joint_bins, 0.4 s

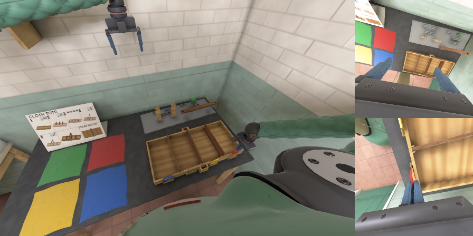R joints 62 98 -109 131 57 -53 -45, 341 -541 141, 0 0 -100, 100 -2 0, 4. L joints 107 23 -90 89 -75 96 -113, 795 -27 659, 0 0 -100, 0 -100 0, 110. Torso joints 927. Base. Head -20 48. Camera 135 -33 864, 62 -23 -75, -34 -94 0

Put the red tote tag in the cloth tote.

127 128 127 128 126 129 129 0 128 128 128 129 128 128 128 255 128 128 128 128 128 128
